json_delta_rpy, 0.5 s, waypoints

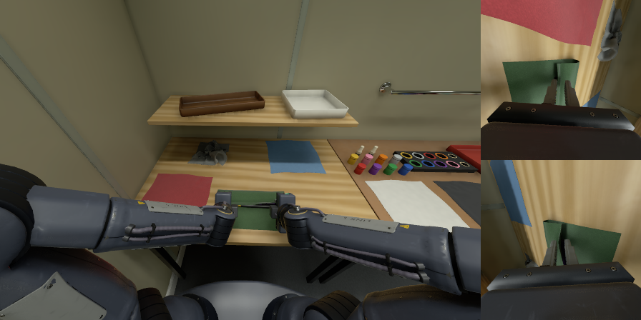R 378 -137 36, 71 0 -71, -71 3 -71, 15. L 384 52 35, 71 0 -71, 71 -3 71, 15. Base. Head 0 42. Camera 55 0 549, 74 0 -67, 0 -100 0

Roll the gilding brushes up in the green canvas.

{"right": {"position": {"x": -4.2, "y": -0.2, "z": 0.5}, "rotation": {"roll": 0.0, "pitch": 0.6, "yaw": 0.0}}, "left": {"position": {"x": -4.2, "y": -0.2, "z": 0.5}, "rotation": {"roll": 0.0, "pitch": 0.6, "yaw": 0.0}}, "head": {"pan": 0.0, "tilt": 0.1}}
